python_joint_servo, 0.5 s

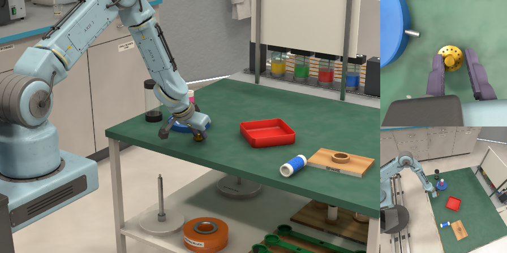R joints -5 56 -16 109 -26 -20 44, 637 -67 27, 51 -7 -86, -12 -99 1, 26. Torso joints 556. Base. Camera -799 -1170 762, 73 57 -37, 61 -79 -2
arm.servo_j([-0.091, 0.976, -0.274, 1.901, -0.447, -0.356, 0.765])
arm.gripper.move(0.026)
torso.move(0.556)
base.move(0.000, 0.000, 0.000)

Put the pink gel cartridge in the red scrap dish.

arm.servo_j([-0.095, 0.954, -0.269, 1.916, -0.455, -0.347, 0.760])
